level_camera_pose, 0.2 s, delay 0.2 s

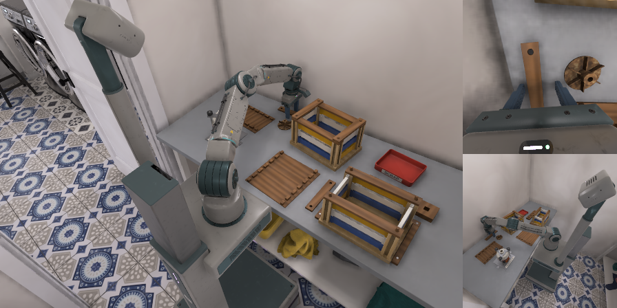R 184 958 1257, 0 100 0, -67 0 -74, 62. Base. Camera 975, -9 69 72, 99 13 0
R546740564500600500433500426062 B500500500

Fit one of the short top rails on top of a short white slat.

R546741564500600500433500426022
